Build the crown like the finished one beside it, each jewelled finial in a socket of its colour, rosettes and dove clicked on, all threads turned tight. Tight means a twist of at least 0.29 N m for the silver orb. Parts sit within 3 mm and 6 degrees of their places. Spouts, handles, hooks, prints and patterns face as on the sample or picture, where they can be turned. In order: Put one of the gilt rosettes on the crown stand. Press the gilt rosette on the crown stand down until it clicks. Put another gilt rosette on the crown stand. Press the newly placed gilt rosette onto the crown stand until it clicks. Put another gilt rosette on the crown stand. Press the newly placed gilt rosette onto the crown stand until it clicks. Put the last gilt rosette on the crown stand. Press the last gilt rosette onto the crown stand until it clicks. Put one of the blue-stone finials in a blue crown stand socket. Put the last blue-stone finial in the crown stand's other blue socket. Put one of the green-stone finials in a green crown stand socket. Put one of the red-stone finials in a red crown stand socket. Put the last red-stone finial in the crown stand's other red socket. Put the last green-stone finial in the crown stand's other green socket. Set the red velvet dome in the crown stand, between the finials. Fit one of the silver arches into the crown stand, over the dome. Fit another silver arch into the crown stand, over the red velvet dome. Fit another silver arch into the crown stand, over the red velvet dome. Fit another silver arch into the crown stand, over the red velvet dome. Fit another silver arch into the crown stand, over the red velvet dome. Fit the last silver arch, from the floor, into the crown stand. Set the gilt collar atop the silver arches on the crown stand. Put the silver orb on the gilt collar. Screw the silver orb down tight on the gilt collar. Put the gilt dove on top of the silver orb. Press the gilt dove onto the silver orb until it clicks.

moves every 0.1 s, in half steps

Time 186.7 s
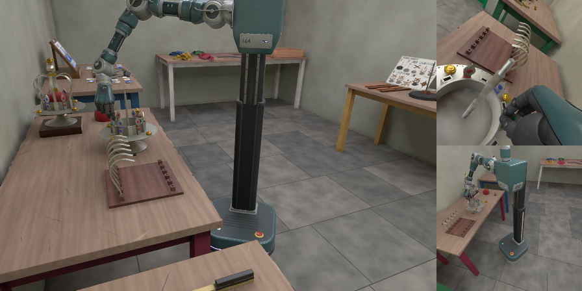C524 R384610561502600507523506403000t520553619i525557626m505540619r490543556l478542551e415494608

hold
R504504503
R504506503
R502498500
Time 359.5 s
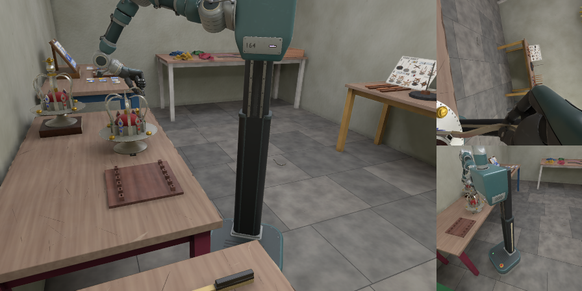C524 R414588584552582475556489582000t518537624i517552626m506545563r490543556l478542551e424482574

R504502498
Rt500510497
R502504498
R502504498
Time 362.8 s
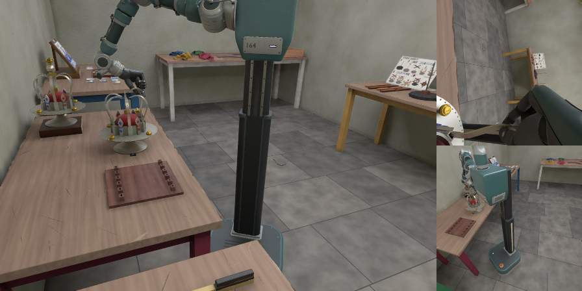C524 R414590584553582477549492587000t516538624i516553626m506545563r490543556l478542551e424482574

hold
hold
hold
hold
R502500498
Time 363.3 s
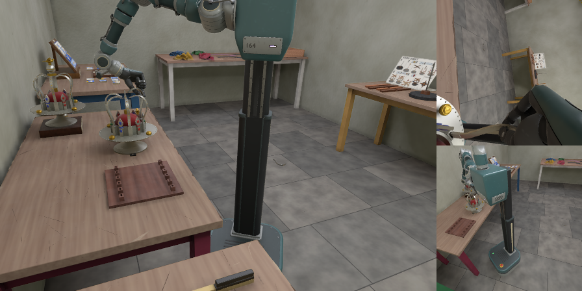C524 R414589584553582477549492587000t517538624i516553626m506545563r490543556l478542551e424482574

R502504498
hold
hold
Rt500509497
hold
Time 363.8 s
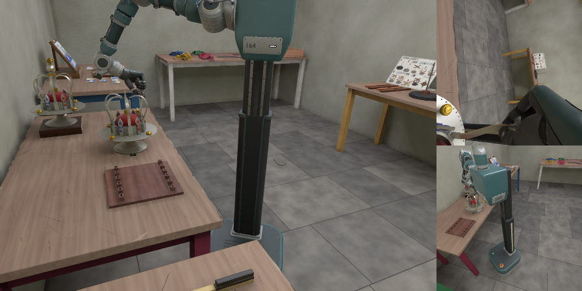C524 R414590584553582477549492587000t517538624i516553626m506545563r490543556l478542551e423482574

R502500498t500513495i503485494m500500501r500500501
R502506498t502526488i506472486m500500502l501500501
R500512496t505539477i509460473
R498514496t505540476i509459471m501500500
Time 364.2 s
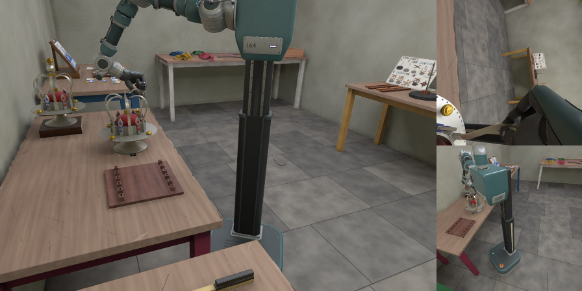C524 R414591584553581477549492587000t516540623i516552626m506545564r490542557l479542552e423483573

R498516496i510458471m500500499
R499518494i510458470r500501499l500500499
R499520494t505536478i510456469
R499522492t506534479i511454468
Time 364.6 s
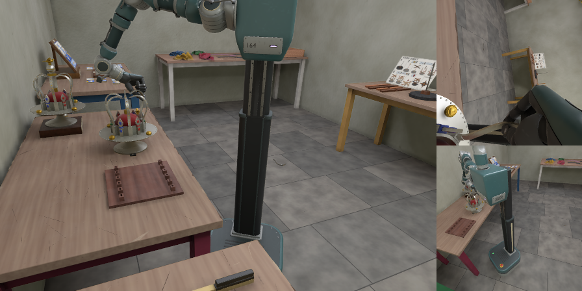C524 R414594584554581478549491586000t515544622i516556626m506545563r490543556l478542551e422486572

R499520492
R499516492t507530482i512452466
hold
hold
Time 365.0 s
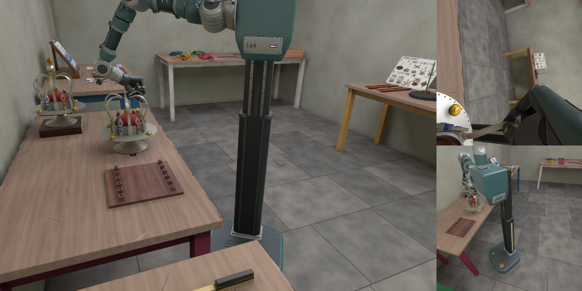C524 R413596584554581478549491586000t514545621i516556626m506545563r490544556l478542551e421488571

hold
Rt505523488i508461478
R502502496t502508497i503486495
Rt500499500i500501500
Rt500499500i499501500
Rt500499500i499501500
Rt500498500i499502500
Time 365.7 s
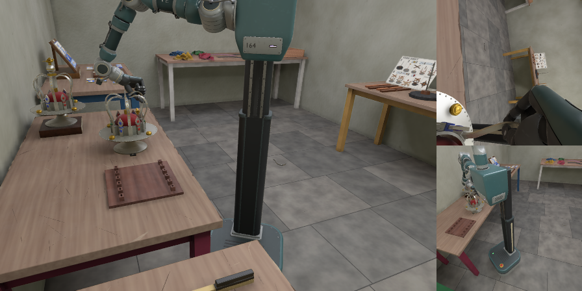C524 R413596584553582477549492587000t514542622i516558627m506545563r490544556l478542551e421487571

R504498498t500494500i499506499m500500502r500499502l500499501
R502496500t501486502i499510498m500501504r500500504
R498490502t501487502i500507499m500499506r500499505l501498505
R492480503t501493502i500503500m500499504r500496504
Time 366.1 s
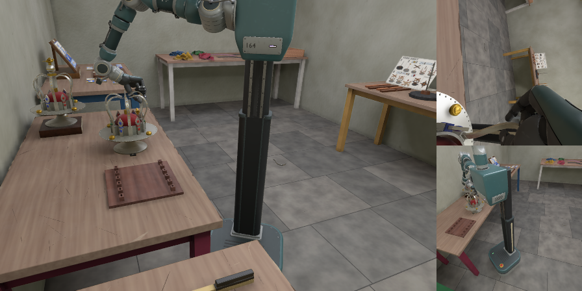C524 R413596584553582477549492587010t515531623i515566625m506545567r490543559l478540553e421487571

R485464506t500498501m500498505r500497504l500499503
R483450508m500499504r500498503l500500502
R487438505500500502500i500499500r500501503
R494432497501500506500m500500502r500500502l501500502
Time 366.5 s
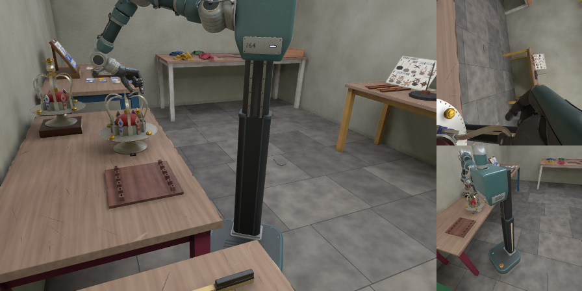C524 R409586585553582477549492587011t515529624i515566626m506543572r490540564l478539557e424481574

R500440482504502517500t500499500m500500502r500500502
R502452468508506531500l500500502e537442525
R503470456511508544500l500500502e540440521
R504484450510506550500e535446510
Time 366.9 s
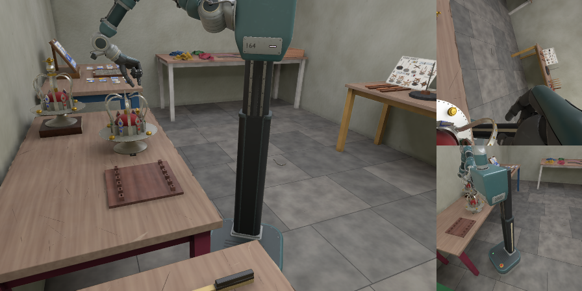C524 R408576580533592481553499585011t515528624i515566626m506543574r490540566l478539559e432467579

R503492458509506541500
R502496470505504527500
R500500484503502512500
hold
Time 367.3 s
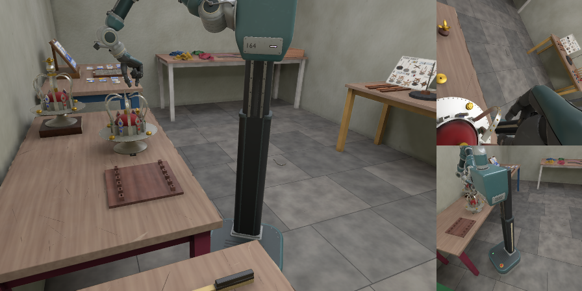C524 R408575574511598485555507583011t515528624i515566626m506543574r490540566l479539560e436460579

hold
hold
hold
R502498498
R502500500
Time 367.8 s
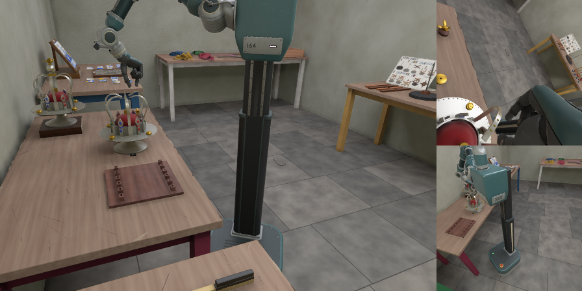C524 R407575574511598485555507583011t515528624i515566626m506543574r490540566l479539560e436460579

R502506500500500502500
R504510502
R504510502
R504510502
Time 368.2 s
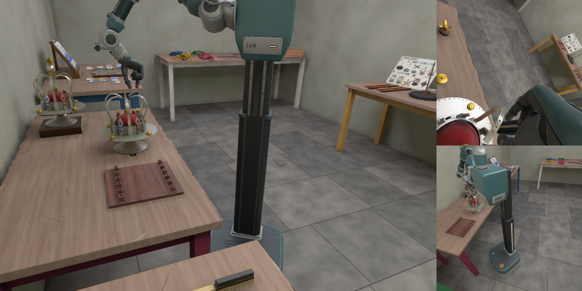C524 R408577574510598484555507583011t515528624i515566626m506543574r490540566l479539560e436461579

R504510502
R502510502
R502510500
R502510498
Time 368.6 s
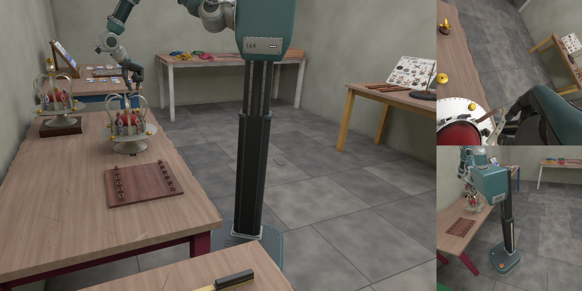C524 R408580575510598484555507583011t515528624i515566626m506543574r490540566l479539560e435462579

R502510498
R504510497
R505512495
R503514492
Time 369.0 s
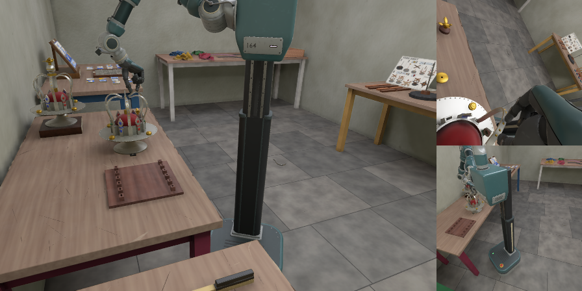C524 R408581574510598485555507583010t515528624i516563625m506543574r490540566l479539560e434463578

R503516494
R503516494i499504500
R502518496i499506501
R502522496i498508502
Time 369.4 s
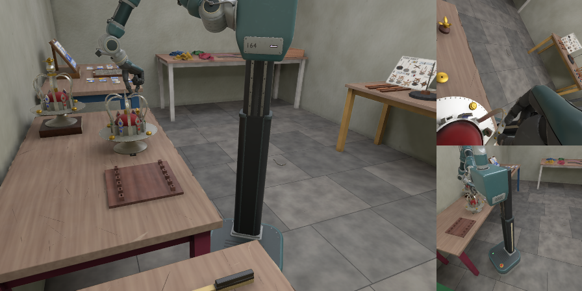C524 R408582574511598485555506583008t515528624i516559623m506543574r490540566l479539560e432464577

R503524494498500500500i498511503
R501528494i498513504
R499532492i497515504
R499532490i497518505
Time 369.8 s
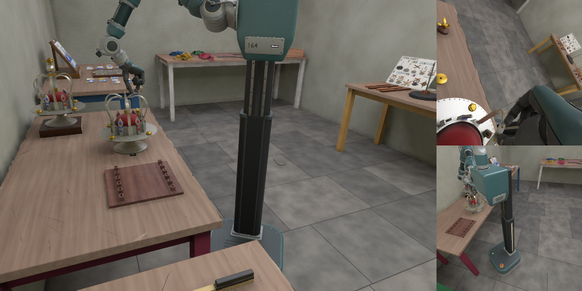C524 R408583575511598486555505583007t515528624i517556622m506543574r490540566l479539560e432465577

R498502500500500500500i497520506
Ri496522506
Ri497518503
hold
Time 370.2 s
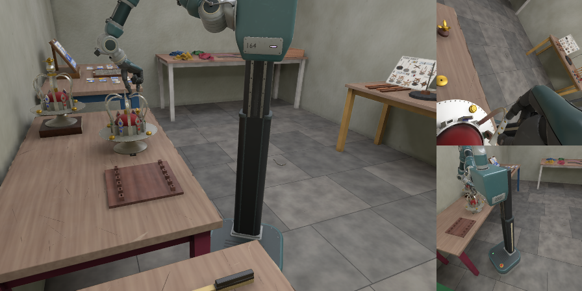C524 R407582575511599488555504583013t515528624i514570627m506543574r490540566l479539560e432464577

Ri499510501
Ri499508501
hold
R506502499i499507500
R506492497i499506500
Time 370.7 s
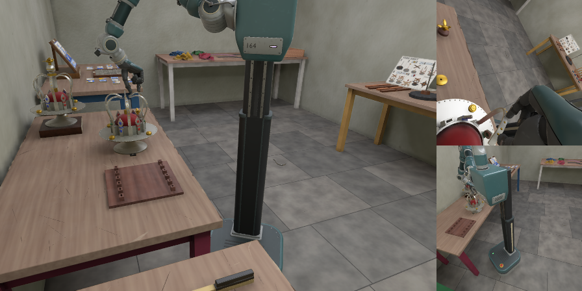C524 R408582575511598487555505583016t515528624i514575627m506543574r490540566l479539560e432464577

R504488498i500499499
Ri501492499
Ri501491499
hold
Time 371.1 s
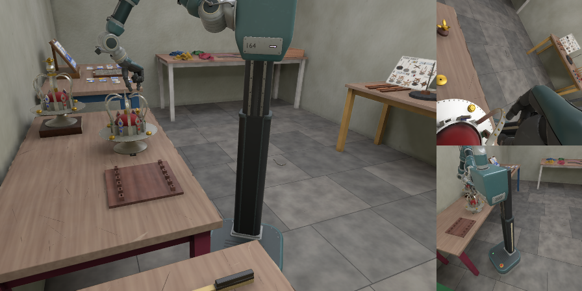C524 R408580575511598486555505583013t515528624i514569626m506543574r490540566l479539560e434463577

hold
hold
R502480498
R502460498
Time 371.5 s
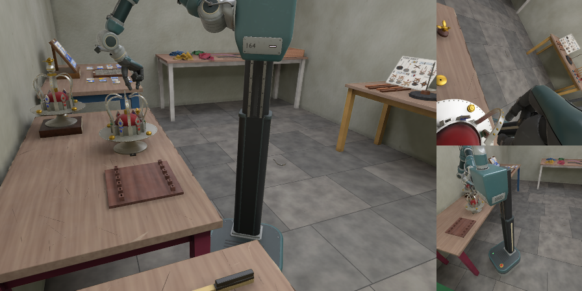C524 R408579575511598486555505583012t515528624i515566626m506543574r490540566l479539560e434462578

R504440498
R504430498
R502426498e533468512
R502432498
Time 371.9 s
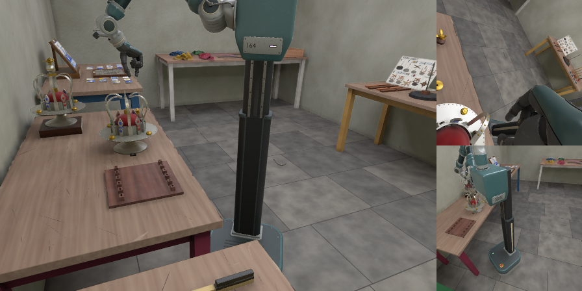C524 R408562575511598486555506583012t515528624i515566626m506543574r490540566l479539560e442453580

R502450498
R502468498
R500484498
hold
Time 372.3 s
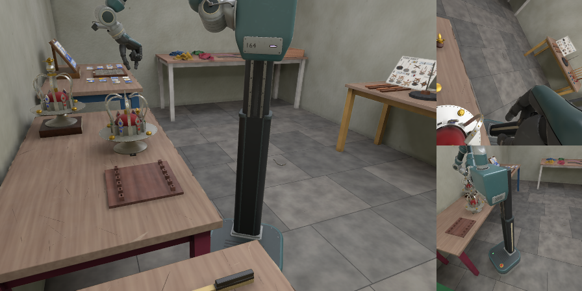C524 R408556575511598486555505583012t515528624i515566626m506543574r490540566l479539560e446449580

R502500498
hold
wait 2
B500499498
B498497494
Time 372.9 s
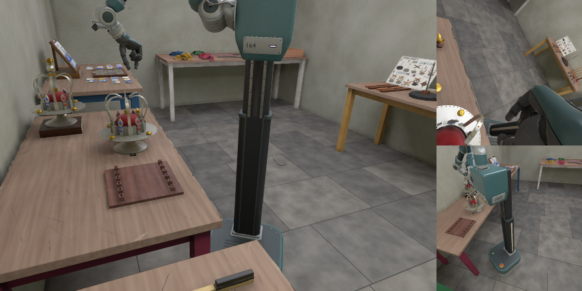C524 R408556575511598486556505583012t515528624i515566626m506543574r490540566l479539560e446449580

B496494487
B494490480
B492486473
B489483467
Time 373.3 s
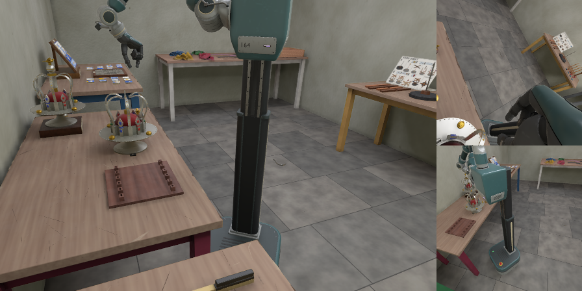C524 R406556586510598486560505580012t515528624i515566626m506543574r490540566l479539560e444450589

B487481461
B485478456
B484475450
B482473444
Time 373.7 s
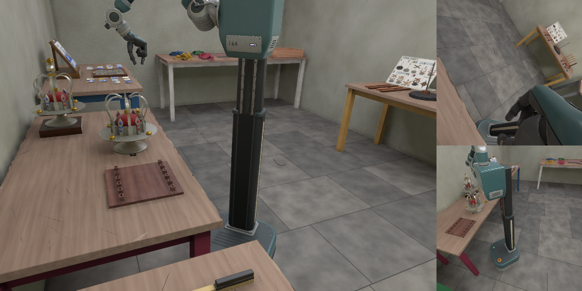C524 R405556616508598484572505570012t515528624i515566626m506543574r490540566l479539560e444450610

B480471439
B478468435
B477466431
B476465427
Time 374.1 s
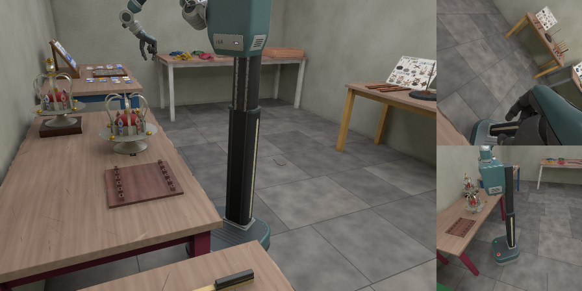C524 R410556649505598483583505556012t515528624i515566626m506543574r490540566l479539560e447449640

B475464424
B473462421
B472461419
B472460418
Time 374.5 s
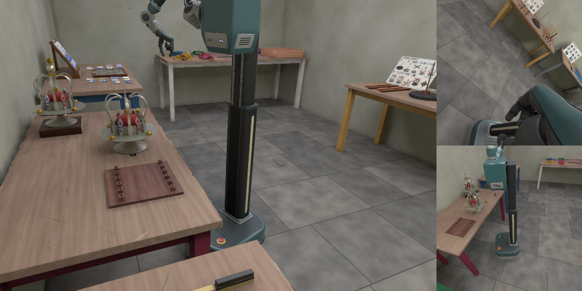C524 R428556698500598482595505532012t515528624i515566626m506543574r490540566l479539560e460449675

B472460417
B472460416
B472460416
B472460416
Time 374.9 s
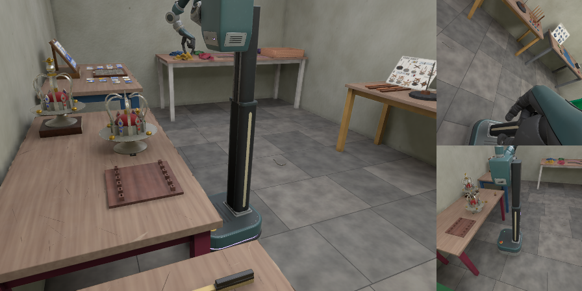C524 R457556738496598483600505507012t515528624i515566626m506543574r490540566l479539560e482449708

B472460418
B472461419
B473462421
B475464424
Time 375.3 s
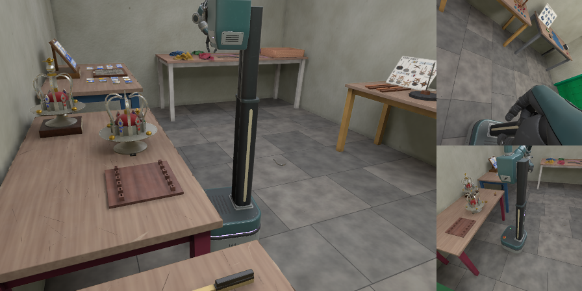C524 R494556769492598484598505482012t515528624i515566626m506543574r490540566l479539560e510449734

B476465428
B477467431
B479469435
B481471440
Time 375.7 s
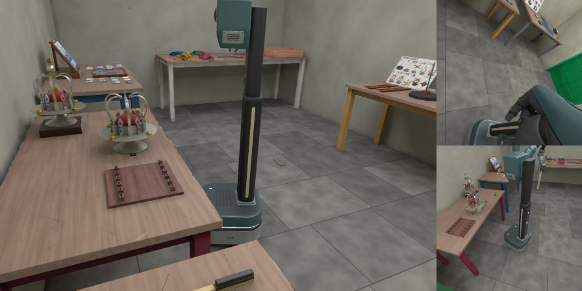C524 R526556785489598486593506464012t515528624i515566626m506543574r490540566l479539560e539449749

B482473445
B483475450
B486478455
B488481461
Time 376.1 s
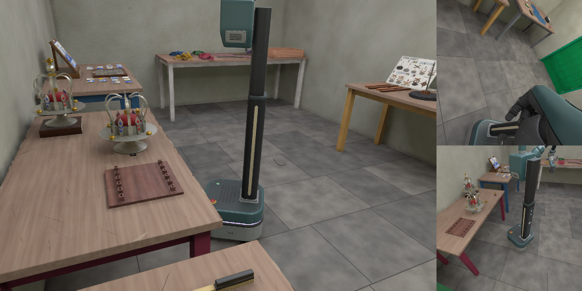C524 R558556795487598488586506449012t515528624i515566626m506543574r490540566l479539560e562449757

B490484468
B492487475
B494490481
B496494487
